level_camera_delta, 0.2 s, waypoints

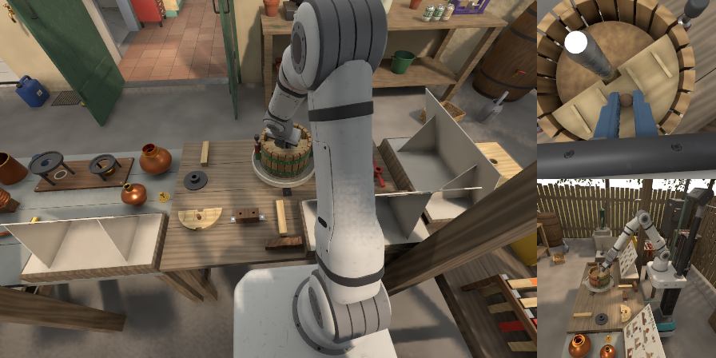R 71 616 626, 20 89 41, 90 0 -43, 14. Base. Head -5 53. Camera 819, 0 80 60, 100 0 0

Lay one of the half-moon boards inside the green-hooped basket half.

R500507500500500500486 B500500500 E499500
